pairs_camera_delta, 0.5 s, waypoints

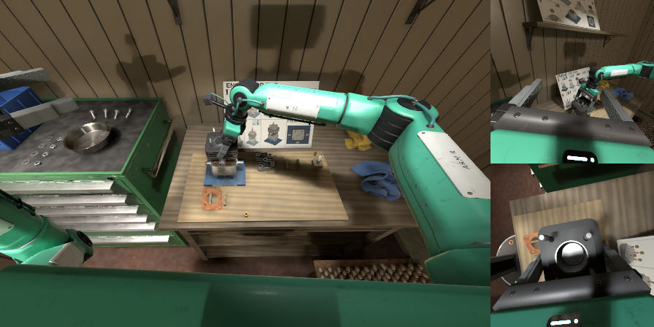R -84 -70 645, -40 59 70, -2 -77 63, 100. L -335 -129 311, 64 -54 54, 76 56 -33, 110. Base. Head 2 50. Camera 640, 0 -64 -77

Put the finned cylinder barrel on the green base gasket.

R: position x=+0 y=+2 z=+2 rotation rx=-0.2 ry=+0.1 rz=+0.4 grip=+10 | L: position x=+0 y=+0 z=+0 rotation rx=+0.1 ry=+0.0 rz=+0.0
